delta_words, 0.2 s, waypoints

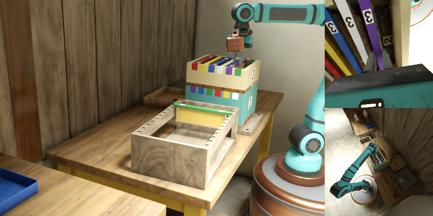R 358 310 1609, 0 100 0, 89 0 -46, 19. Camera 609, 1 32 95, 100 -3 0

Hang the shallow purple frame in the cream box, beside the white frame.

R down 3 tipaway 0 close 19
